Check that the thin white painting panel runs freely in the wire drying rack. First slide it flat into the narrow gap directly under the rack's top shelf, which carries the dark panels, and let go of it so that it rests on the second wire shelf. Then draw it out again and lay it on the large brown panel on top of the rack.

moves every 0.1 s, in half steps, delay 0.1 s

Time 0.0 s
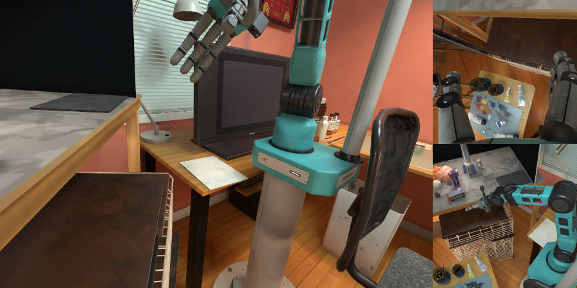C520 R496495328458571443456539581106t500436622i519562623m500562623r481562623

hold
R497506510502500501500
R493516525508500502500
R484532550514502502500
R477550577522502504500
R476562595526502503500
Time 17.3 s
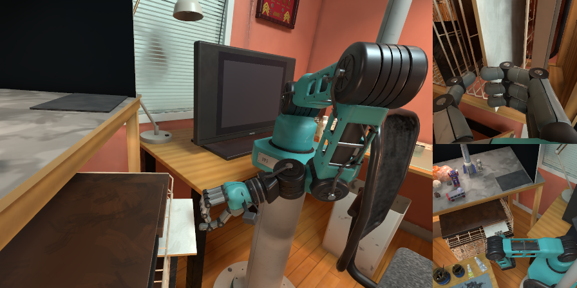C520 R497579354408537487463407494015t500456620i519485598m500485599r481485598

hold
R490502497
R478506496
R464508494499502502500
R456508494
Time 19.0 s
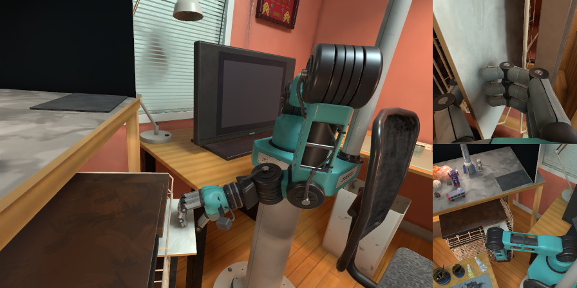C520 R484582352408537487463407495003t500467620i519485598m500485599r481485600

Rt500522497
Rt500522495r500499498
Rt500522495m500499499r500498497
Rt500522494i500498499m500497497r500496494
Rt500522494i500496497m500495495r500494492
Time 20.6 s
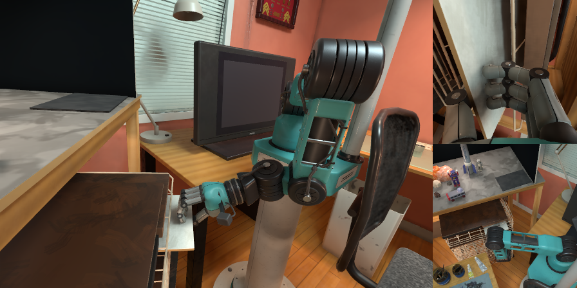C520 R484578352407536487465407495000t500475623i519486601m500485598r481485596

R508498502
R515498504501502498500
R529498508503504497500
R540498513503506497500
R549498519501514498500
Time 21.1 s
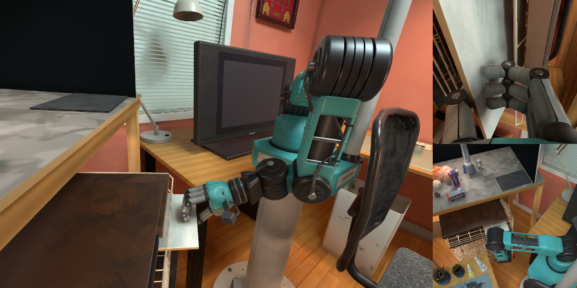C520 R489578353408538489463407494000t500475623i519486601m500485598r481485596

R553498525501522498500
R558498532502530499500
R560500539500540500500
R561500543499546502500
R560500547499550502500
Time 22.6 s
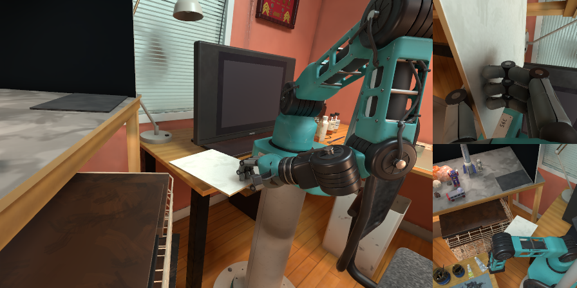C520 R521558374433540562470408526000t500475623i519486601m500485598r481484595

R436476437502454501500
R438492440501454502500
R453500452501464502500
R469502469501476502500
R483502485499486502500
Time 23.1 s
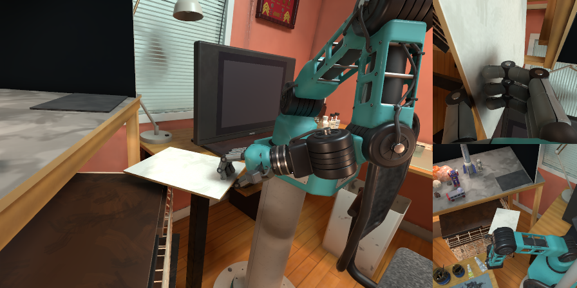C520 R505554358415539534463408513000t500475624i519486601m500485598r481484595

hold
hold
hold
R493500486501494504500
R486502467502488507500
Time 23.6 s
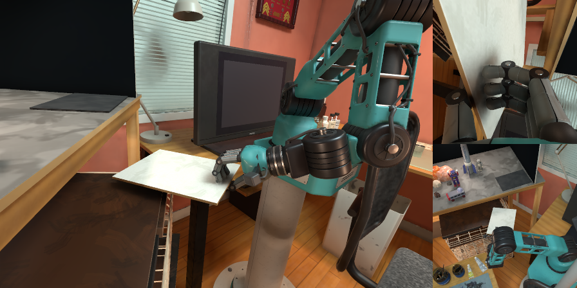C520 R504554357413539531463408512000t500475624i519486601m500485598r481484595

R473504445502478509500
R462502426502470509500
R457502414500464506500
R456504411499462504500
R458508416499464502500
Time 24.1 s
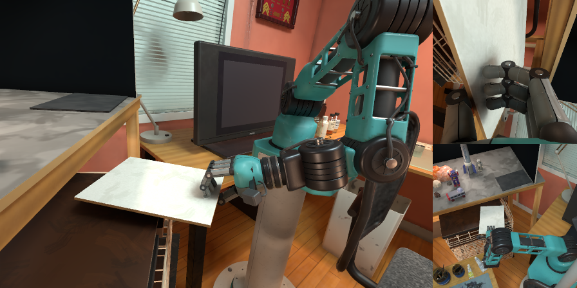C520 R494555337406534506466406502000t500475624i519486601m500485598r481484595

R462510426499468502500
R472516443500474500500
R479518461500482500500
R489520478501490498500
R494518490
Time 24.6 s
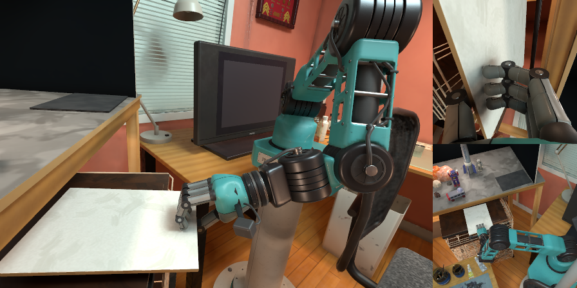C520 R487559323407534488466406495000t500475624i519486601m500485598r481484595

R499514498501498498500
R500510500
hold
R500500500498500499500
Ri500499497m500500501r500501505
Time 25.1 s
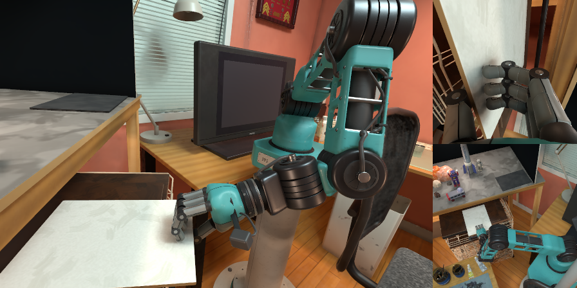C520 R486562322408536487465407494000t500475624i519486601m500485598r481484595

Ri500498495m500500502r500502506
Rt500509497i500497494
Rt500489498i500495492m500498502r500501505
Ri500494492m500497502
Ri500495495m500497501r500499502
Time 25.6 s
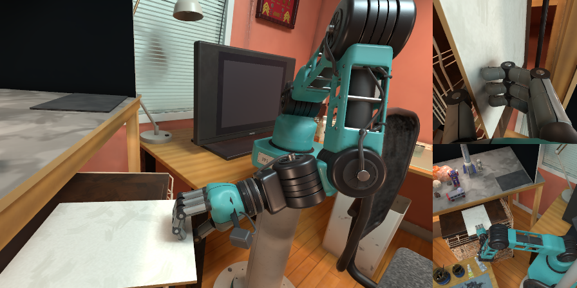C520 R486562322408536487465407495000t500472623i519484595m500486600r481486601

Rt500495498i500500502m500499498r500499498
R500502500t500497499i500503505m500500496
Ri500506508m500501497
Ri500508509m500501498
Ri500505506m500501500r500500499
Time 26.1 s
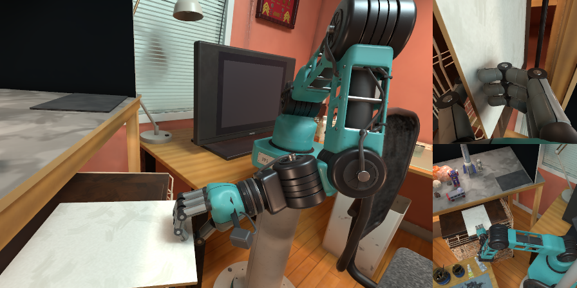C520 R486562322408536487465407495005t500465621i519485599m500485597r481485599

Ri500499500m500500501
Ri500497497
Rm500500501
Ri500498498
R502500501
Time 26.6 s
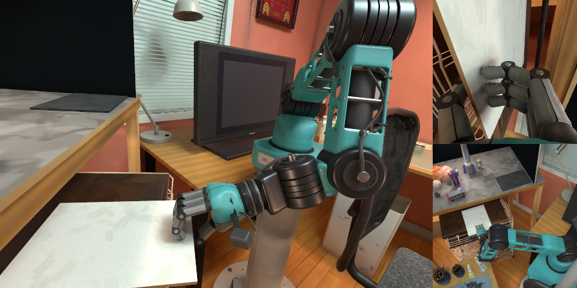C520 R486562322408536487465407495006t500465621i519486599m500485598r481485598

R510498501
R522496504
R538498506501500498500
R548500507502500494500
R538500506504500478500
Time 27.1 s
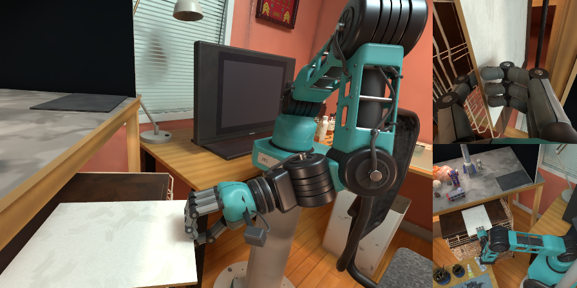C520 R495562324409539487461408494006t500465621i519485599m500485598r481485598

R521498506507502460500
R505498504508502446500
R498500501509500438500
R486500498510500434500
R478502496510500434500
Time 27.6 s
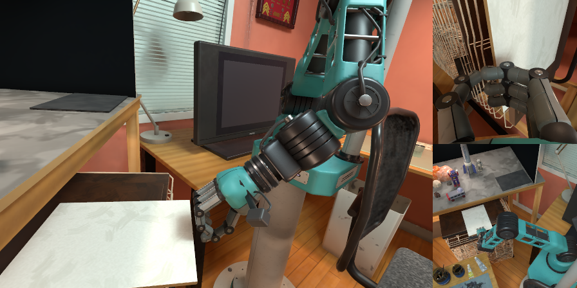C520 R496562324436577492424436489006t500465621i519485599m500485598r481485599

R472504495508500440500
R471504494505500450500
R468502495505500468500
R464500496502498486500
R460500493
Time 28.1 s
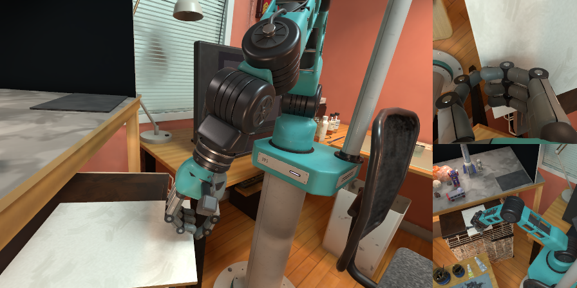C520 R489563323469595496406469486006t500464621i519485599m500485598r481485599

R455500492t500498499
R451498491t500496498
R450496493500502500500t500495498
R468496495t500495498
R486496498t500495498
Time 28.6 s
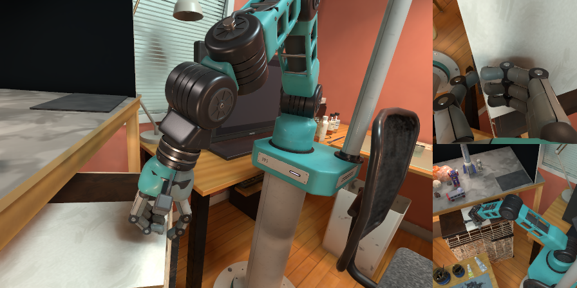C520 R477563321470595496406469487011t500459619i519485599m500485598r481485599

R502500501t500496498
R512500501t500497498
Rt500498499
R504500501
hold
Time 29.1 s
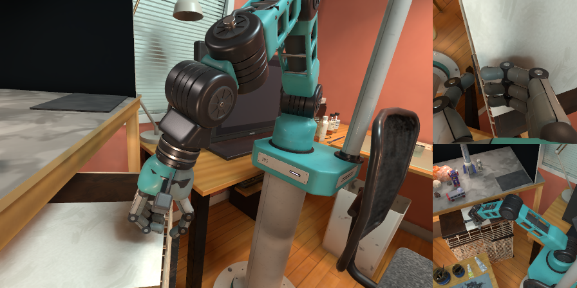C520 R478562321469595496406469487015t500455617i519485599m500485598r481485599

hold
R506488502t500504503i500517515m500517515r500516515
R514474504t500505504i500553524m500553524r500553524
R526454505t500501504i500552521m500552521r500551521
R538442506t500496502i500543509m500543509r500543509
R550438507t500492501i500526501m500525501r500525501
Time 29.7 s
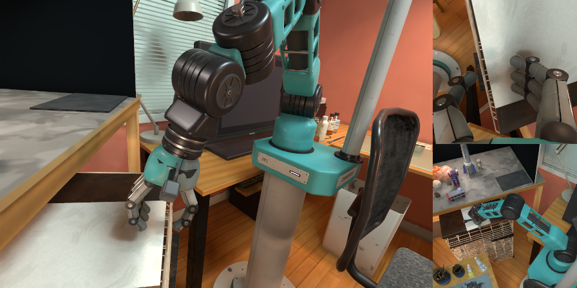C520 R482555322469595496406469487058t500457621i519530623m500530623r481529623

R551446510t500490500i500518499m500518500r500518500
R542458507t500489500i500515499m500515500r500514500
R528472505t500491500i500510500r500514500
R514488502t500491501i500508501m500511500r500511500
R504496499i500506501
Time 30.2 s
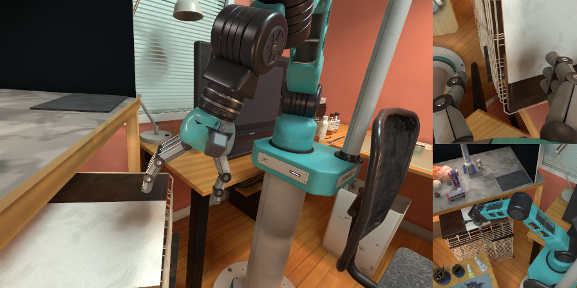C520 R493544324469595496406469487099t500443622i519556623m500556623r481558624

Rt500495500i500505500r500503500
R500500500m500501500
hold
hold
hold
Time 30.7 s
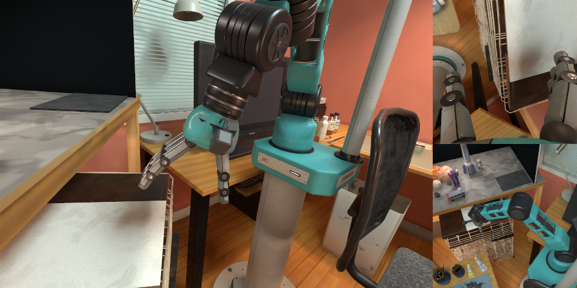C520 R493544324469595496406469487106t500436622i519563624m500563623r481563623

hold
hold
hold
hold
hold
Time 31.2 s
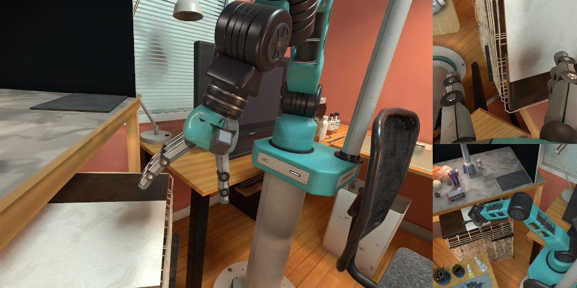C520 R493544324469595496406469487106t500436622i519563624m500563623r481563623

done
